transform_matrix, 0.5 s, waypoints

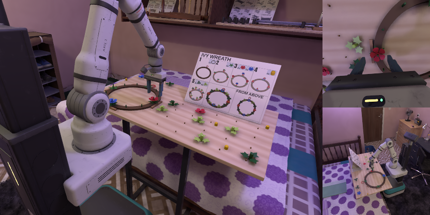R 477 1 92, 1 0 -100, 0 100 0, 65. Base. Camera -304 -523 506, 75 46 -47, 54 -84 4
matrix: -1.000 0.002 0.007 0.477 0.002 1.000 0.000 0.001 -0.007 0.000 -1.000 0.092; gripper: 0.065
base: 0.000 0.000 0.000

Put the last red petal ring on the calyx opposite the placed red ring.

matrix: -1.000 0.019 0.004 0.527 0.019 1.000 -0.003 -0.180 -0.004 -0.003 -1.000 0.097
